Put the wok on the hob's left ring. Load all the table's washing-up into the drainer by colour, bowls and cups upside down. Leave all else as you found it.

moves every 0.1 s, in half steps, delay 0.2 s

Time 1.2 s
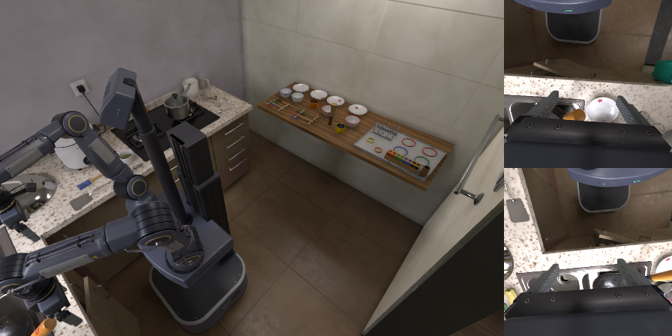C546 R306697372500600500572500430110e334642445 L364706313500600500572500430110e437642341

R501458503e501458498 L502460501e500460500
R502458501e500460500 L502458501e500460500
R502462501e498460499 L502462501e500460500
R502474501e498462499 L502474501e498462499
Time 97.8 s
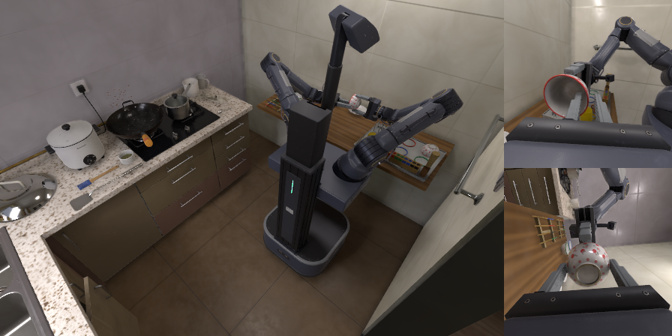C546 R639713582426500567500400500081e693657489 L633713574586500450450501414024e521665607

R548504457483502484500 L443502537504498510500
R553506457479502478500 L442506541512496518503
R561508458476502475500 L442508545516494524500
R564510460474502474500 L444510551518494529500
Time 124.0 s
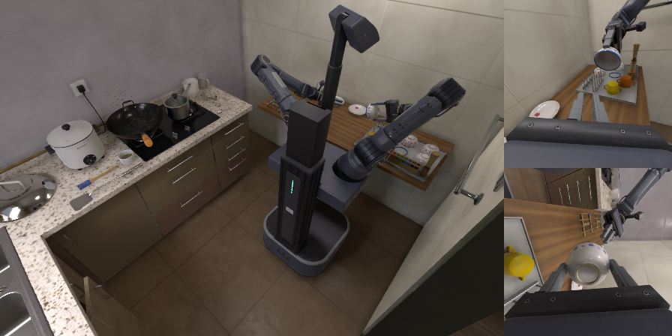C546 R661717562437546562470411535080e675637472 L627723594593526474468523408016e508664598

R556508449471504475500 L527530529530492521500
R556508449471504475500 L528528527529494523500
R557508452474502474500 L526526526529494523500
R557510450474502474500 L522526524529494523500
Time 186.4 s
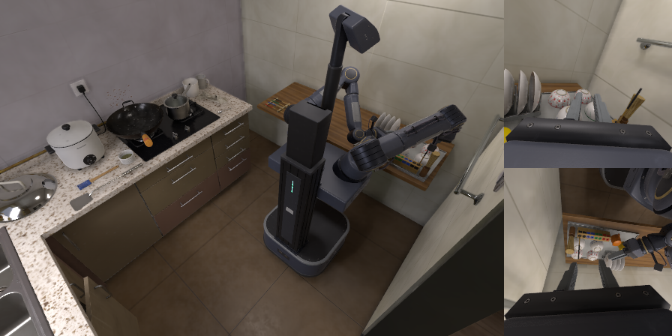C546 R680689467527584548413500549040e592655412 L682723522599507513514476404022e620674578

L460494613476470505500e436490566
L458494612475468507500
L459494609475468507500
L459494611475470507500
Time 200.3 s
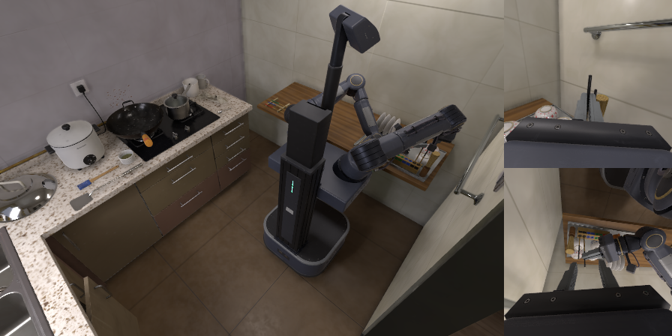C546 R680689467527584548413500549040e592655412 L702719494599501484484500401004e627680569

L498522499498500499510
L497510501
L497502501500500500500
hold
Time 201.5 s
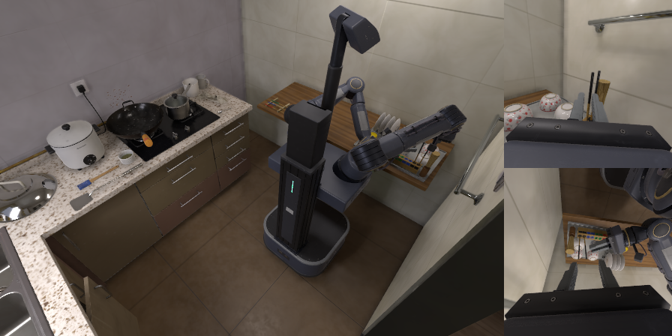C546 R679689467527584548413500549040e592655412 L692726498599502487487496401014e627685572

L464498613474472511500
L466498614473472513500
L466498609475474513500
L465498611476472512500
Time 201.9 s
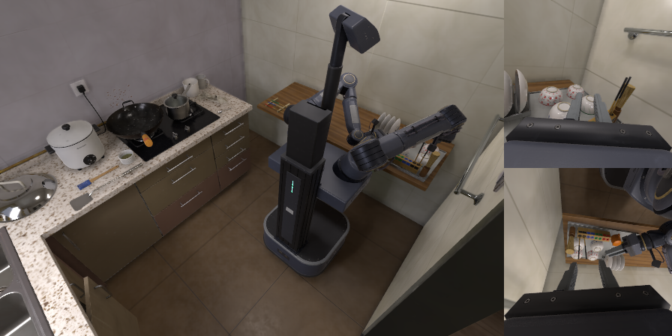C546 R680689467527584548413500549040e592655412 L682726519599509505507479403022e620685585

L466498609476472512500
L466498609476474512500
L463500610474474511500e410488560
L462500608476472512500
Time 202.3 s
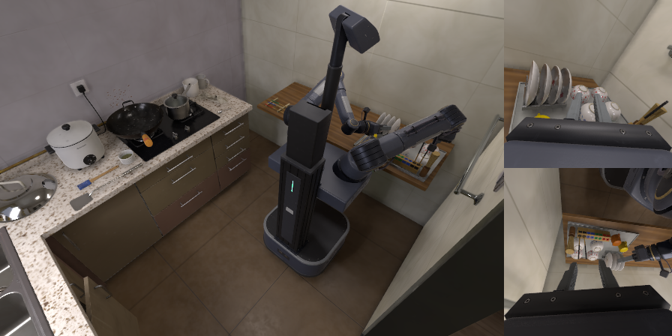C546 R680689467527584548413500549040e592655412 L675726542595521522529463412022e606686601

L462498608476472512500
L460500607476472512500
L456500605476474512500
L455500603476474512500
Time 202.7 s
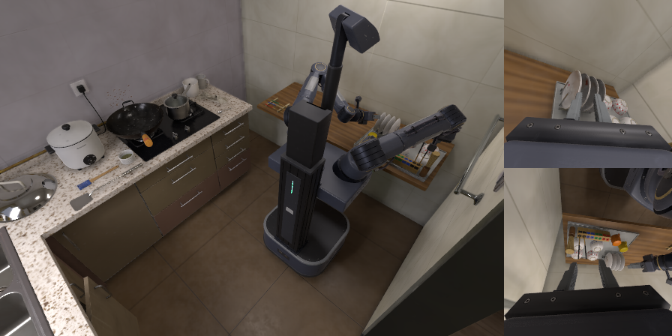C546 R680689467527584548413500549040e592655412 L667726566587535535549451427022e586683613

L451500599476474512500
L446500594476474512500
L437498595476472512500e395480498
L431498588476472512500e400482491
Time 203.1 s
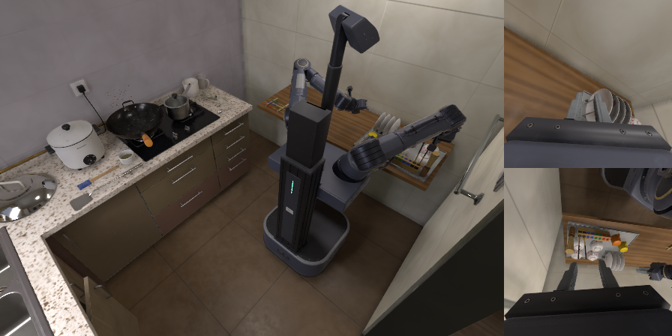C546 R679689467527584548413500549040e592655412 L658726588575550543566445449022e563679619

L426500580475474513500e404478482
L422500569475474513500e410476476
L418500557476474512500e418480473
L414500545476474512500e426480469
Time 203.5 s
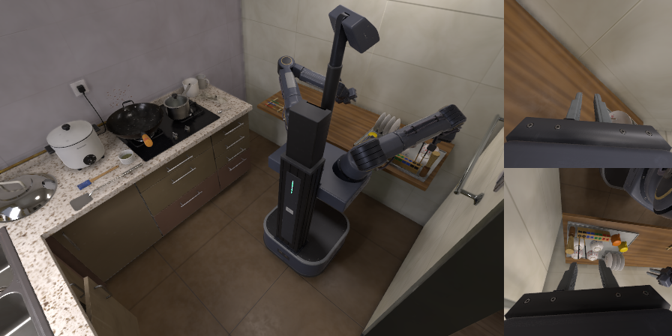C546 R679689467527584548413500549040e592655412 L643726608561565546579445474022e540674617

L408500533476472512500e428480464
L407500522476474512500e432482461
L402502511475474513500e433484457
L403502499475474513500e438486457
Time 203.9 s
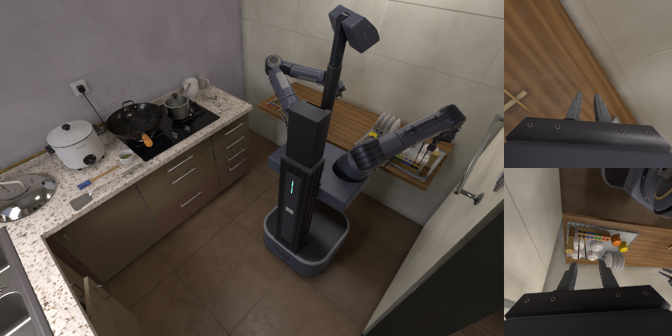C546 R679689467527584547413500549040e592655412 L625726618546578544586449500022e523670610

L403502488476474512500e441490454
L401504483475472513500e441494454
L404508482477474514500e447500456
L404512482475474513500e447504454
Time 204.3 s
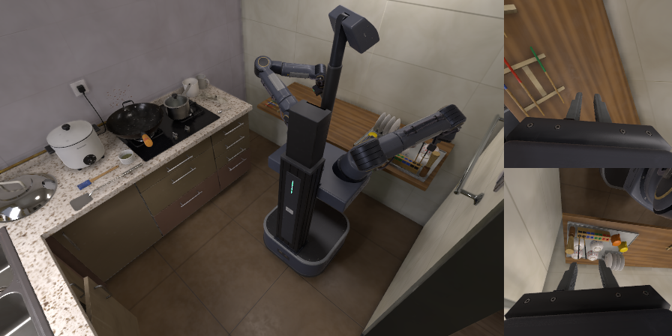C546 R679689467527584547413500549040e592655412 L603726619530589535588460526022e508667601

L406520481476474512500e451508456
L406530481475474513500e454512459
L413544481475474513500e462516467
L426554485475474513500
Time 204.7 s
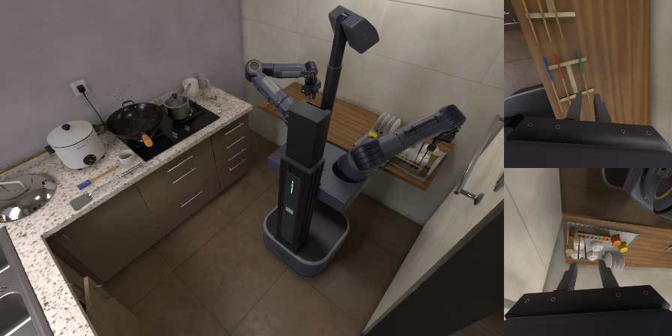C546 R679689467527584547413500549040e592655412 L583729615516596523583474549022e496668591

L445562486478474512500
L463566489481478509500
L481562494486486507500e502524520
L494550498491494505500
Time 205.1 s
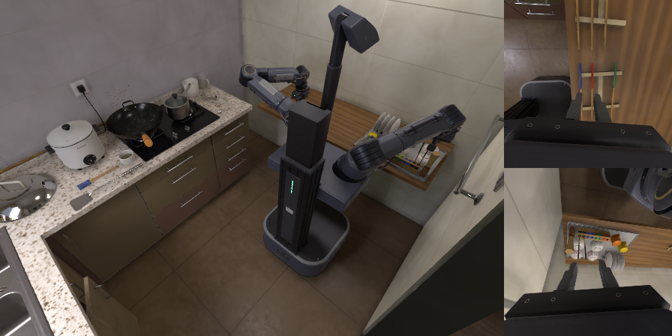C546 R679689467527584547413500549040e592655412 L566740611504600507573493568022e490671586

L501528498
L500508500
hold
hold
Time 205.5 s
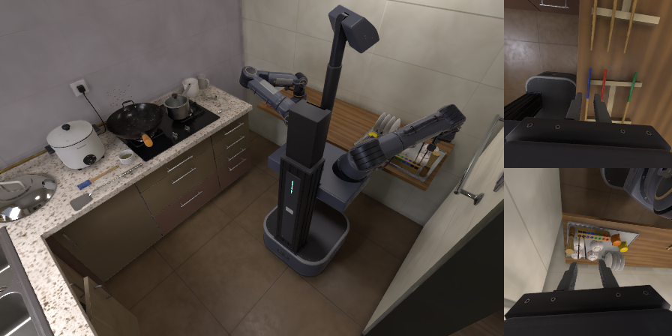C546 R679689467527584547413500549040e592655412 L564751611500600499569501573022e491675590

hold
hold
L503498499500498500500
L503500497
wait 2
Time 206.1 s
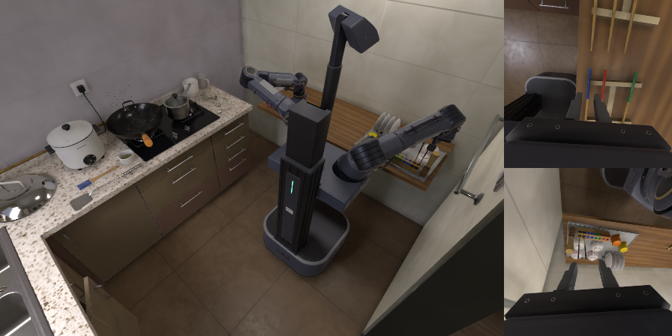C546 R679689467527584547413500549040e592655412 L564751611500600500568500573022e491675589

L500498500
hold
L500506500
L500518500502502501500
L502530501
L500534500
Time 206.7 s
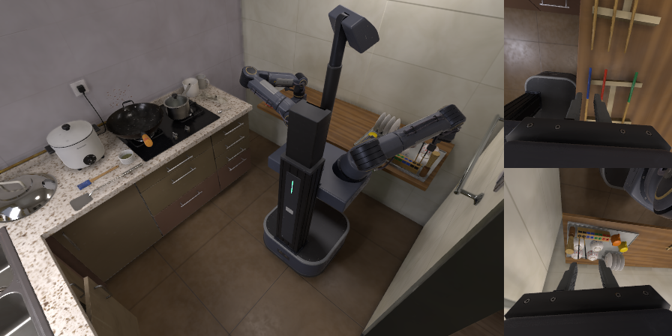C546 R679689467527584547413500549040e592655412 L564752610500600500568500573022e491675590

L500532500e496524509
L500526500
L500518500
L500508500
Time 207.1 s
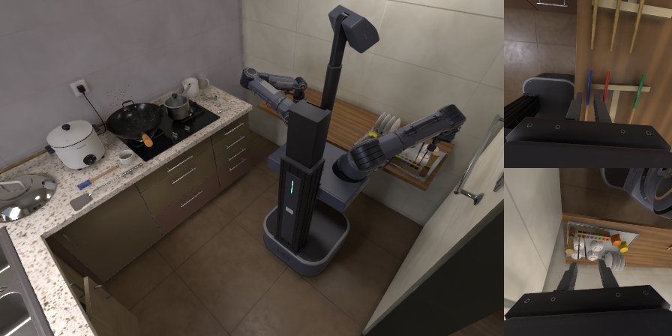C546 R679689467527584547413500549040e592655412 L564758610500600500569500573022e491679592

hold
hold
L501498498501500498478
hold
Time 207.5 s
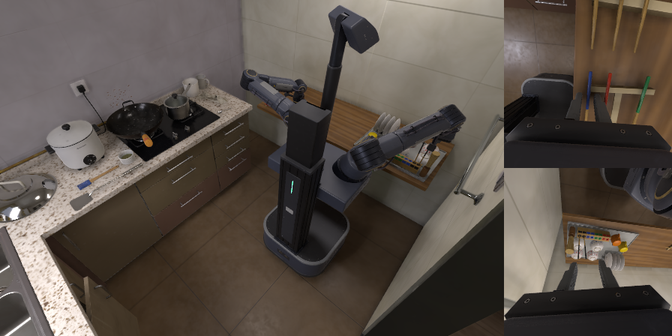C546 R679689467527584547413500549040e592655412 L564761611500600500569500573022e491681593

L500500500500500500500
L502500501
hold
hold
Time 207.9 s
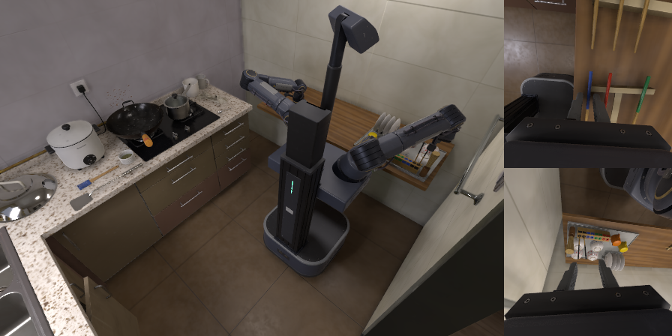C546 R679689467527584547413500549040e592655412 L564761611500600501569499573012e491681592

hold
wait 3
L500470500
L502438501503504497500e495468476
L509416504513514495500e489462465
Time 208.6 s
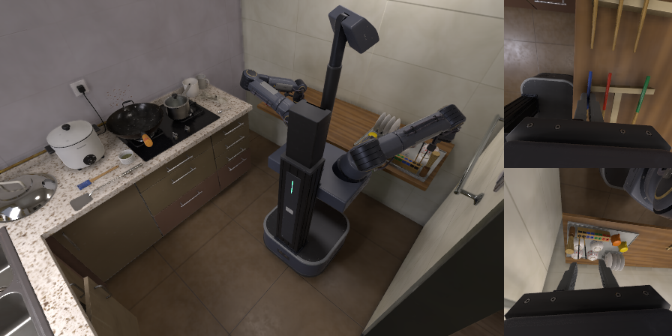C546 R679689467527584547413500549040e592655412 L564760611500600500569500573004e491681593

L519408506521522491500e489464463
L536406508524524490500e495470474
L551408512524526488500
L569418516524528488500
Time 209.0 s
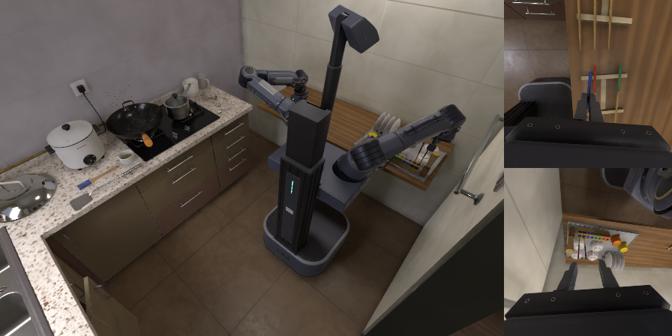C546 R679689467527584547413500549040e592655412 L567742612506599511576488563004e489673586

L584426517525528487500
L595440517525528487500
L603452519527528487500
L606464520527526487500e559482546
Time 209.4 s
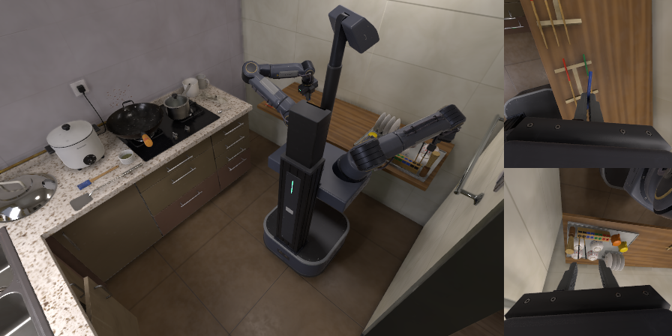C546 R679689467527584547413500549040e592655412 L583725615519595527585471543004e494667587

L609472519525526487500e561490547
L609478515525526487500e566490545
L611480509527528487500e569492544
L609482498525528487500e571494538
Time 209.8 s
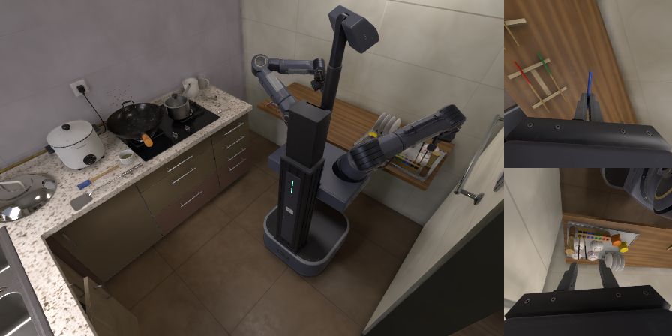C546 R679689467527584547413500549040e592655412 L606717619534586539588457518004e506663596

L609484482525528487500e573498537
L605484466527526487500e576500536
L598484452527526487500e578500530
L587486441525526487500e574502524
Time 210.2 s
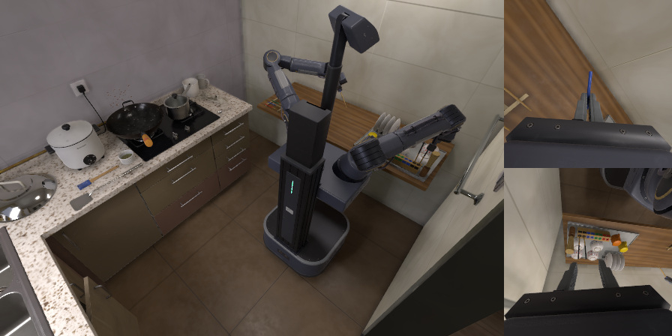C546 R679689467527584547413500549040e592655412 L630713617550574546585448491004e522661605

L578486431525528487500e574504520
L572486421525528487500e576504516
L562486418524528488500e575504512
L556488413524528488500e577506508
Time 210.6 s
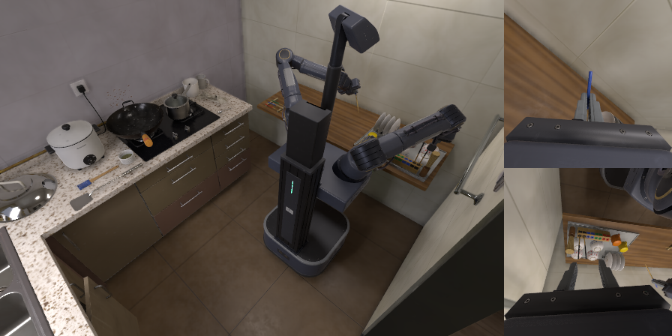C546 R679689467527584547413500549040e592655412 L648710603566559547575445464004e540661610

L548488410525526487500e579506502
L544488404527528487500e586506497
L538488403526528489500
L534490402524526488500
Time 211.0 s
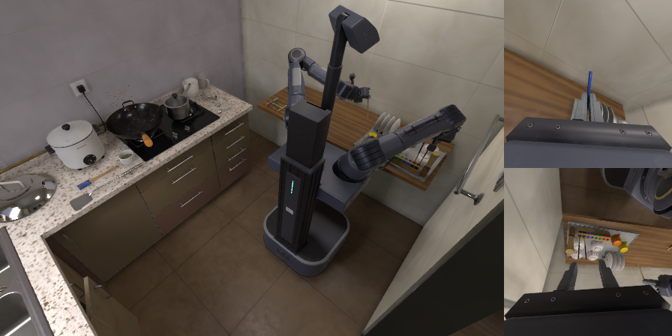C546 R679689467527584547413500549040e592655412 L660708584580543542560447440004e557662612

L532492401525526487500
L533492399525528487500
L532490401524528488500
L531492400524526488500
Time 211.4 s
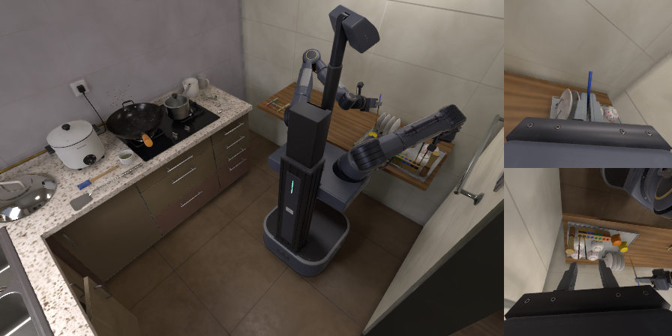C546 R679689467527584547413500549040e592655412 L668706562591528532541456420004e576663608

L533492399525526487500
L535494400527528487500
L534496402526528489500
L535496404524528488500
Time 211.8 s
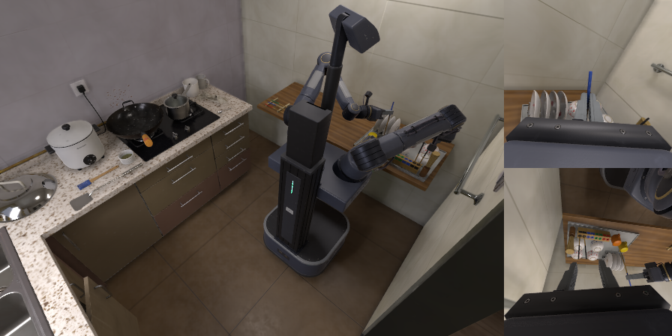C546 R679689467527584547413500549040e592655412 L675704540597515517521470407004e594664600

L538498403524528488500
L542502405524526488500
L545504406524526488500
L547506418516520492500
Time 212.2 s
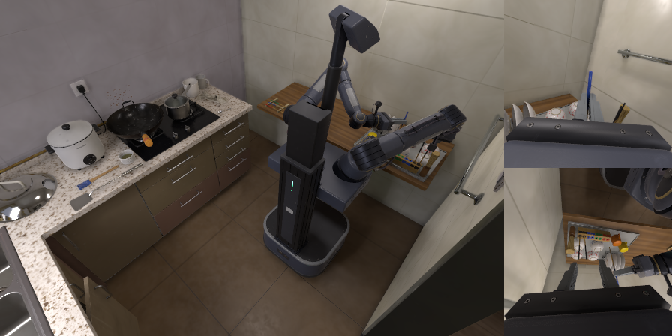C546 R679689467527584547413500549040e592655412 L684704519600505498499488401004e608666590

L547510429510512496500
L544512445
L535510463
L518506482
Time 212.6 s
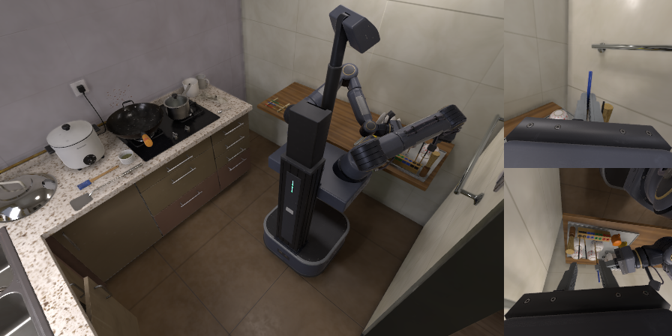C546 R680689467527584547413500549040e592655412 L694706501599500486486500401004e618670578

hold
hold
hold
hold
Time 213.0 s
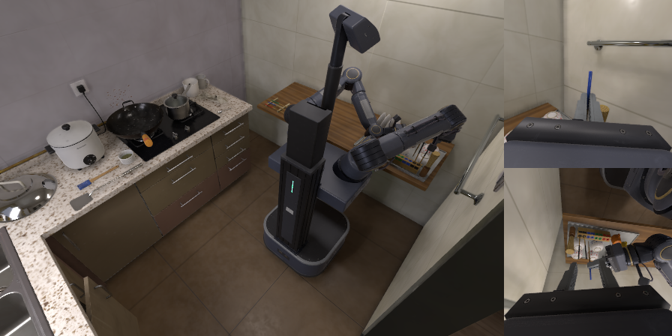C546 R680689467527584547413500549040e592655412 L698707497599500486486500401004e622673573

hold
hold
L497498503
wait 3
L498506499
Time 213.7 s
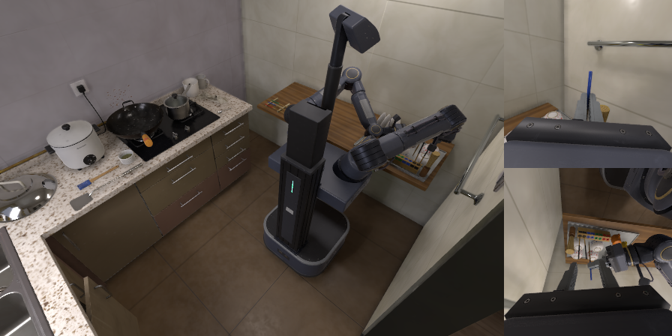C546 R680689467527584548413500549040e592655412 L698707498599500486486500401004e622672574

L498516499501502498500
L500524500
L500528500
L498528499
L497524501
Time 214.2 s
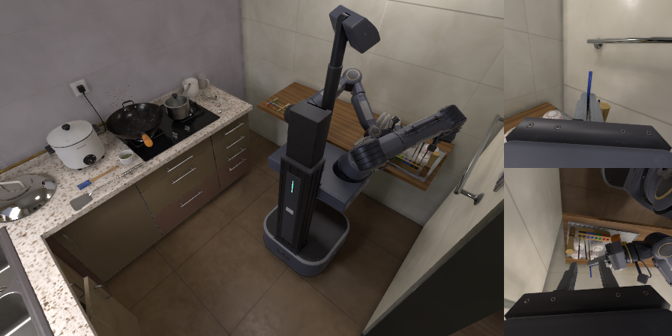C546 R680689467527584548413500549040e592655412 L698710497599500485485500401004e623675574

L497528501
L497534501
hold
hold
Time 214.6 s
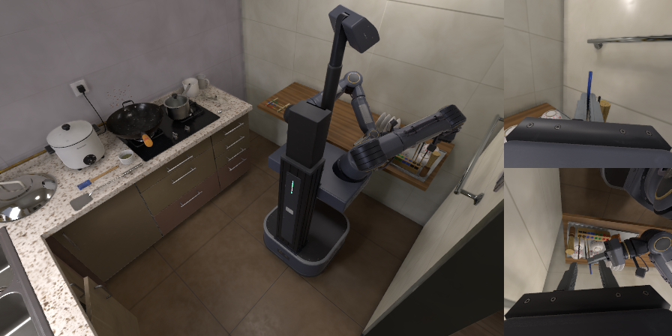C546 R679689467527584548413500549040e592655412 L698712497599496485485500401004e625679573

hold
L500528500
L500522500e496484494
L497516501504500510500e495484496
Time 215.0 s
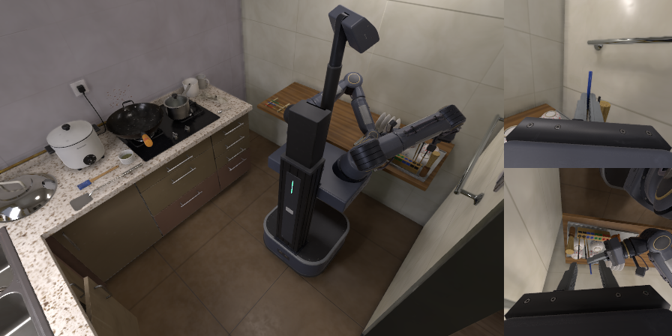C546 R679689467527584548413500549040e592655412 L698712497599494486485499401004e625680573

L497512501
L497510501
hold
hold
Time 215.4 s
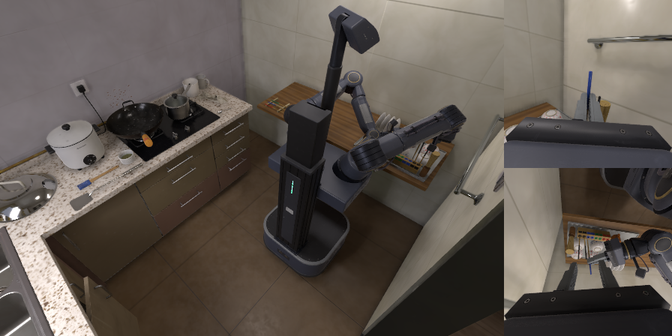C546 R679689467527584548413500549040e592655412 L698712497599497486486500401004e624677573

L499512502501500507500
L501512503502500510500
L501516503
L499520502
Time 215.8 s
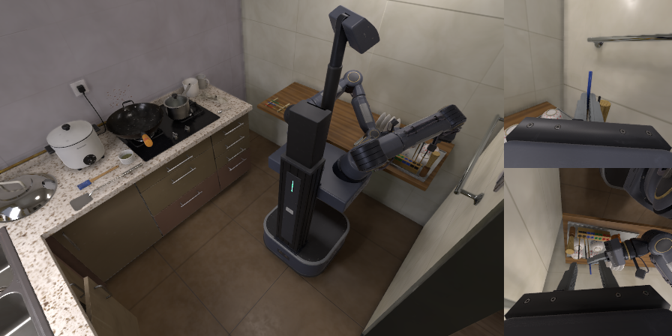C546 R679689467527584548413500549040e592655412 L698712497599498486486500401004e624677573

L499520502501500507500
hold
hold
L497520501
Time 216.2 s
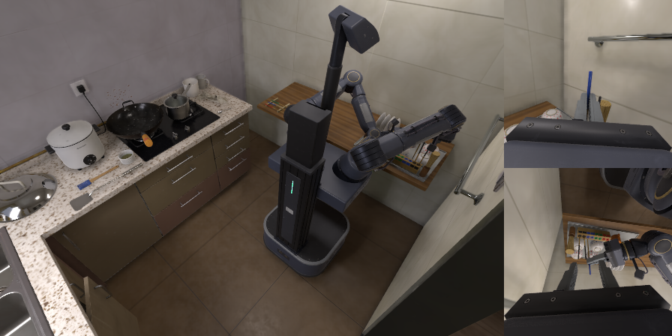C546 R679689467527584548413500549040e592655412 L699712498599499486486500401004e624677573

hold
L497514501
L497508501
L497502501
L497498501
hold
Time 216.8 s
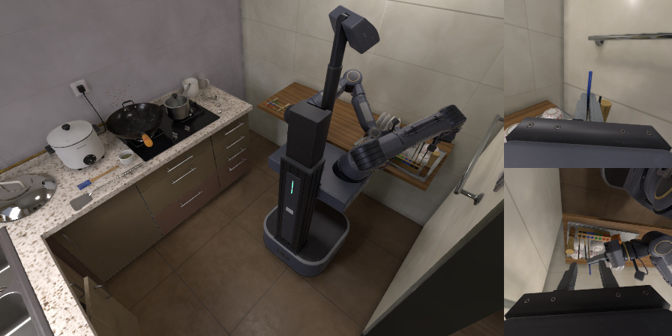C546 R679689467527584548413500549040e592655412 L699712498599501486486500401004e624676573

hold
L496498500500500496500
hold
L497502501500500496500
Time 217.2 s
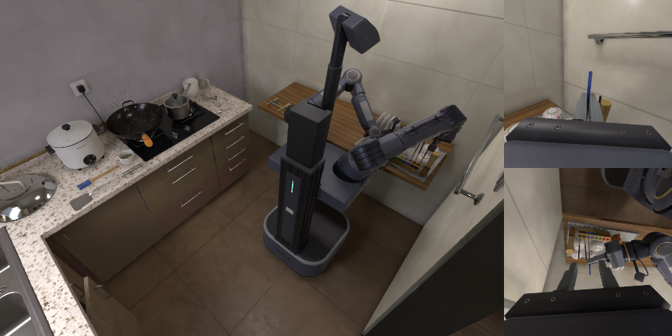C546 R680689467527584548413500549040e592655412 L699712498599502486486500401004e623675573

L497506501
hold
hold
L494498504496500498500
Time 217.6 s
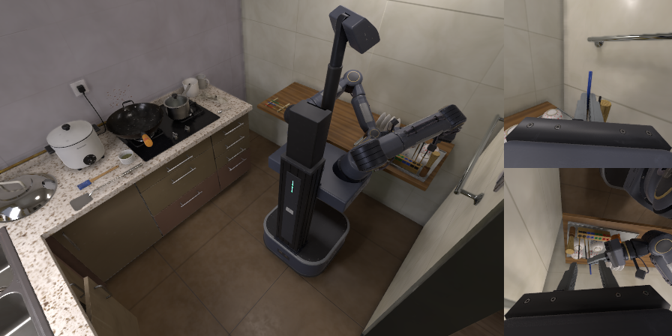C546 R679689467527584547413500549040e592655412 L698712498599498486486500401004e624676573

L489492506493500495500
L491492507493500495500
L495500502
L498512499
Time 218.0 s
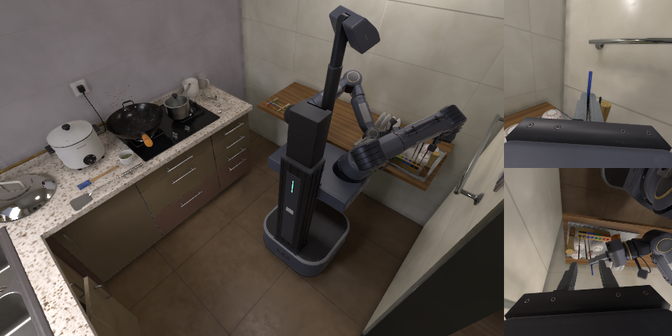C546 R680689467527584548413500549040e592655412 L697711499599496486486498401004e624677574

L498518499
L497520501
L497520501
L499512502
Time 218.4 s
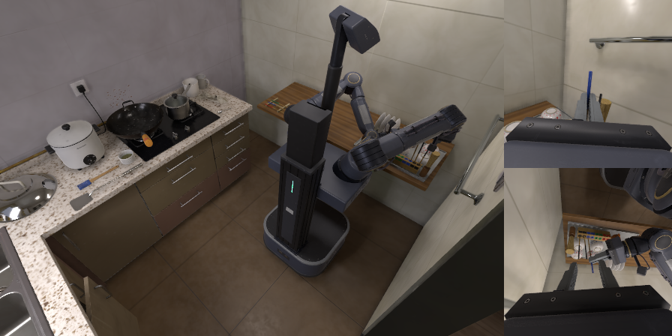C546 R680689467527584548413500549040e592655412 L697714498599495486485497401004e624679574

hold
hold
hold
L498514499501500503500
L502530496503500503500
